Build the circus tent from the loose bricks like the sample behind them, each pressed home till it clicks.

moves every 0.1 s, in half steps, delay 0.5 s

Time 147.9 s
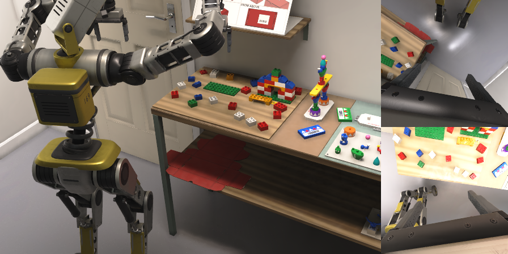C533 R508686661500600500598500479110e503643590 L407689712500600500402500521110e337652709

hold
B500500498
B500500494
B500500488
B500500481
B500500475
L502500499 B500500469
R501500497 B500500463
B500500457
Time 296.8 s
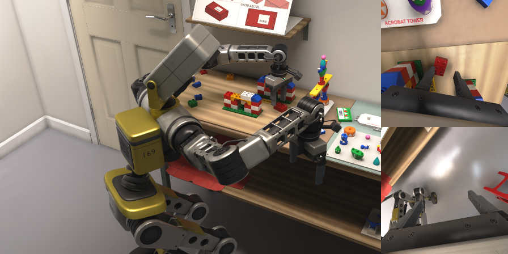C533 R569729530500600500544500410110e510686490 L574755676499600500420499440046e504706691

hold
L502516499
L503530501
L501534502
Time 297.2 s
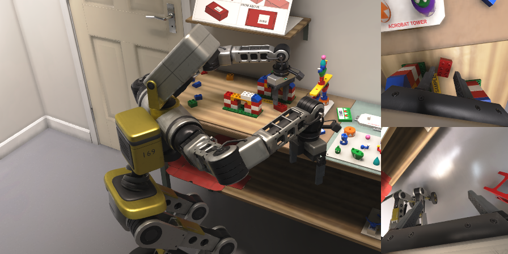C533 R569729530500600500544500410110e510686490 L574755677500600500420500440046e504707690

L501526502
L500516500
L500508500
hold
hold
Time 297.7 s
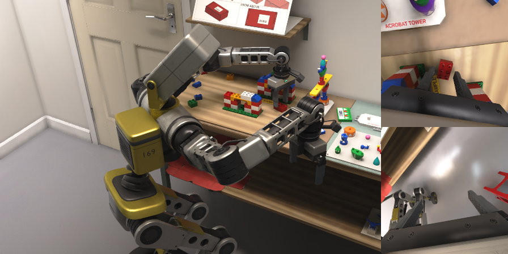C533 R569729530500600500544500410110e510686490 L575760677500600500420500440046e504709691

L500500500500500500460
L500500500500500500460
L500500500500500500460
L500500500500500500490
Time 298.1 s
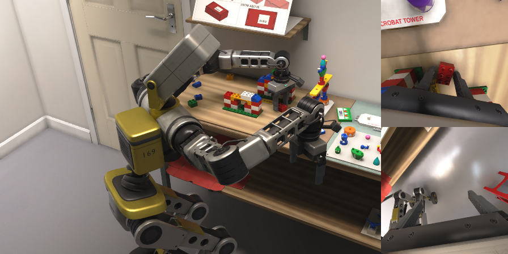C533 R569729530500600500544500410110e510686490 L575763677500600500420500440046e504710691

L500496500500500500490
L499480498500500500490
L497462495500498500500
L488452484500496500500
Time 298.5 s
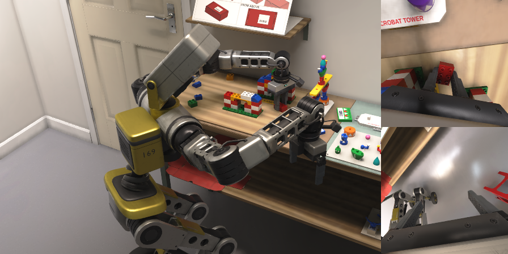C533 R569729530500600500545500410110e510686490 L575763677500600500420500440031e504710691

L477448470500494500500
L462448453500488500500
L450450442500486500500
L447450445500486500500e477462516
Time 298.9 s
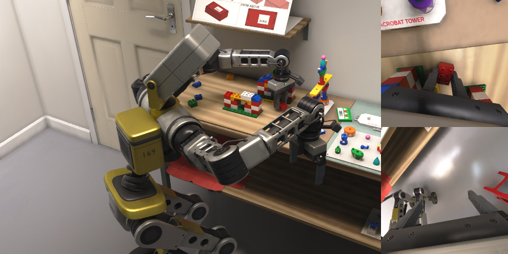C533 R569729530500600500544500410110e510686490 L574757676500600500420500440031e504708691

L449454456498486501500
L458462477498490501500
L467470499498494501500
L462476521500494500500
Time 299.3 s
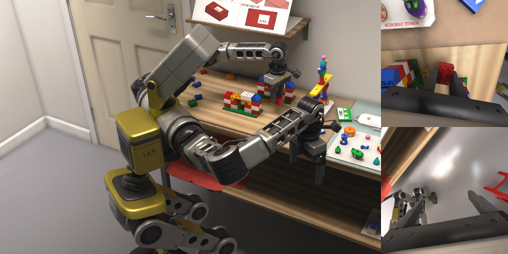C533 R569729530500600500544500410110e510686490 L567747667500600500425501434031e500702694

L449482539501494502500
L437490553501494502500
L428498563498494501500
L427504564498494501500
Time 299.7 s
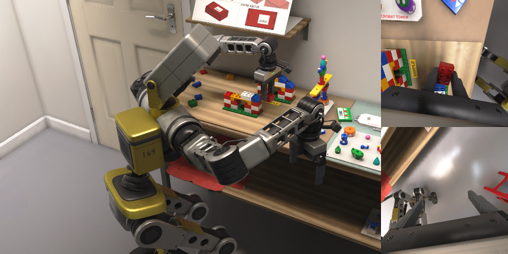C533 R569729530500600500544500410110e510686490 L557739661500600500430500428031e496696698

L431508559500492500500
L446510545501490502500
L462512530501488502500
L476518517501486502500
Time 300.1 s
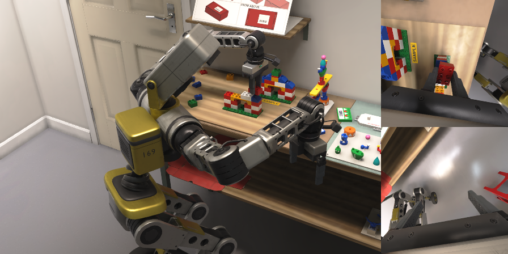C533 R569729530500600500545500410110e510686490 L544736672500600500434500425031e483695710

L485522507500486500500
L496524500
L502524499e498502501
L502516499
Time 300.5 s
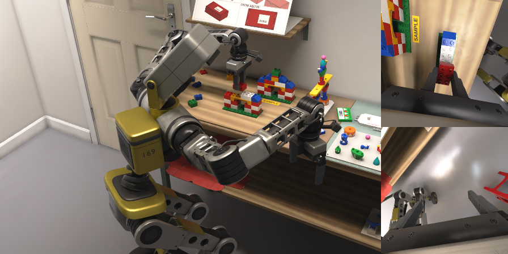C533 R569729530500600500544500410110e510686490 L532738683500600500440500420031e471698718

L502504499500500500500
hold
L500500500
hold
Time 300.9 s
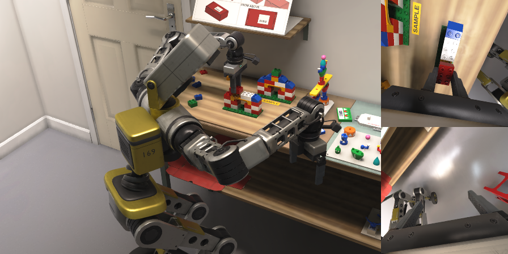C533 R569729530500600500545500410110e510686490 L530744683500600500445500417031e469700720

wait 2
L502508499
L505514497
L507512496
L507506496
L502506499
L498508501
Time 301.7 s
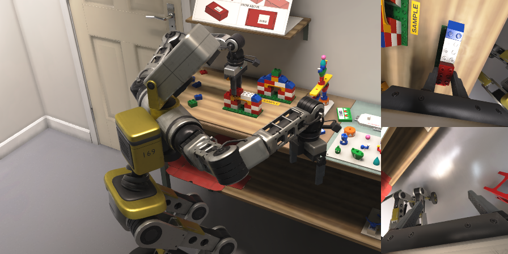C533 R569729530500600500544500410110e510686490 L530745683500600500445500417031e469700720

L498506501
L498504501500500500510
hold
L498502501
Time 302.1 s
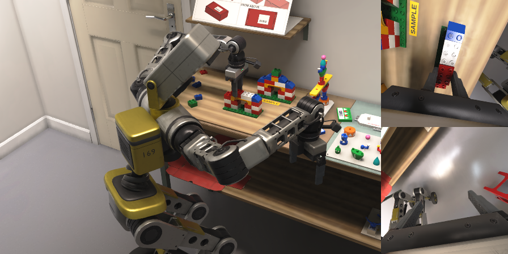C533 R569729530500600500545500410110e510686490 L531746683500600500445500417031e470700719

hold
L500494500
L501474502
L500456500
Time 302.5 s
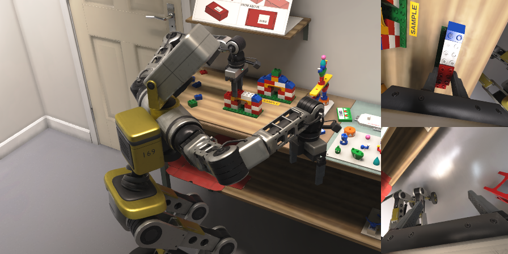C533 R569729530500600500544500410110e510686490 L531747683500600500445500417041e469701720

L500466500
hold
hold
L500500500500500500460
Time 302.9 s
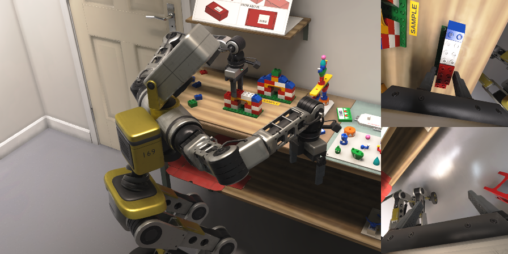C533 R569729530500600500545500410110e510686490 L531743683501600500445500417041e469700719

hold
hold
hold
L500502500
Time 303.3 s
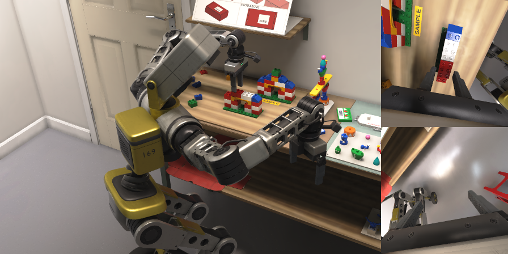C533 R569729530500600500544500410110e510686490 L531740683500600500445500417041e470698719

L499512498
L499522498
L500526500
L500528500
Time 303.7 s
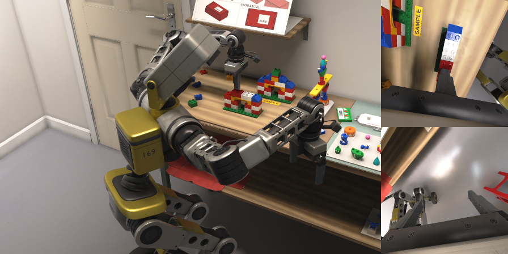C533 R569729530500600500544500410110e510686490 L531740683500600500445500417000e470698719

L501528502
L500522500
L500508500
L500492500
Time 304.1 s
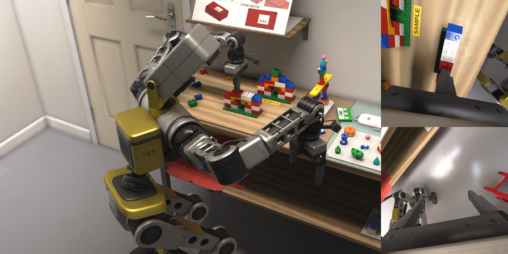C533 R569729530500600500544500410110e510686490 L531742683501600500445501417000e469699719

L500488500
hold
hold
hold
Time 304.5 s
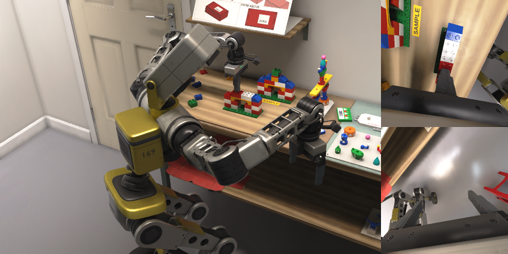C533 R569729530500600500545500410110e510686490 L531742683500600500445500417000e469699719

L484506512500508500540
L464512525500520500540
L444520539500530500538
L432524547500536500500
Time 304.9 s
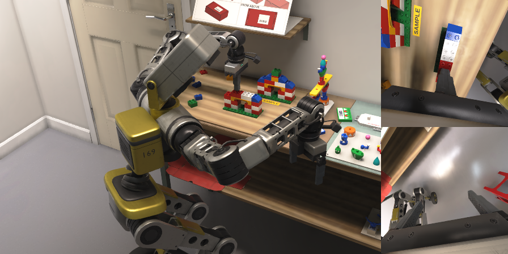C533 R569729530500600500544500410110e510686490 L531741683500600500445500417000e470699719

L423528550498540501500
L419528552501544502500e406524518
L420528554501544502500
L420528554500542500500
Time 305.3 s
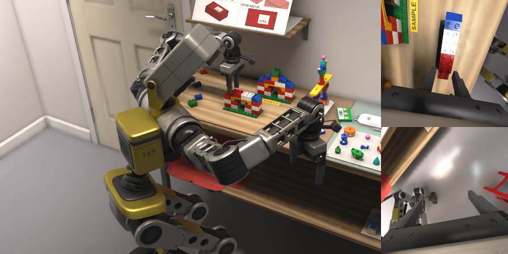C533 R569729530500600500544500410110e510686490 L524743688501600500434501425046e462702723

L424528552500540500500
L431524545501538502500
L448518534501530502500
L464512522498520501500
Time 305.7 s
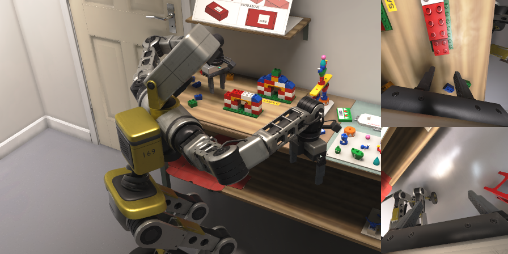C533 R569729530500600500545500410110e510686490 L506749699500600500414500449046e441708727

L483506511
L495502503501502502500
hold
hold
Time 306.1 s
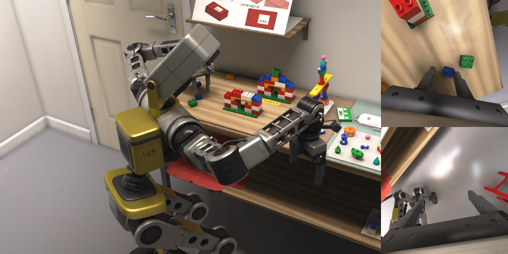C533 R569729530500600500544500410110e510686490 L491755710501600500403501476046e423714726

hold
L501516502
L501532502
L500534500
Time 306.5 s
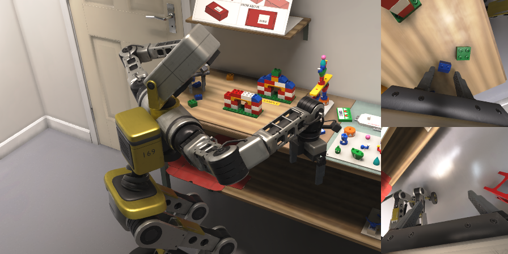C533 R569729530500600500545500410110e510686490 L489755711500600500402500479046e420715725

L500526500
L500516500
L500508500500502500460
L500502500500502500460
